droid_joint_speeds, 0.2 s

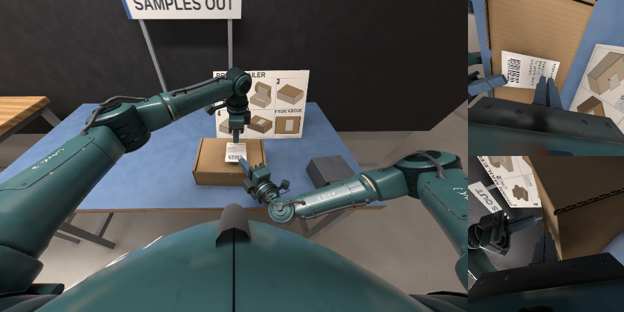R joints 67 35 -119 119 -43 -70 27, 449 -29 107, 88 46 -11, -13 1 -99, 0. L joints 80 3 -80 60 77 -94 -36, 542 -8 133, 0 1 -100, 100 -3 0, 4. Torso joints 403. Base. Head 0 49. Camera 108 0 528, 66 0 -75, 0 -100 0

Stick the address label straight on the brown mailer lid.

[0.00, -0.01, 0.00, 0.00, 0.00, 0.00, -0.01, 1.00, -0.15, -0.03, -0.05, -0.09, -0.10, 0.14, -0.05, 0.94, 0.000, 0.000, 0.000, 0.00, 0.00, 0.00]
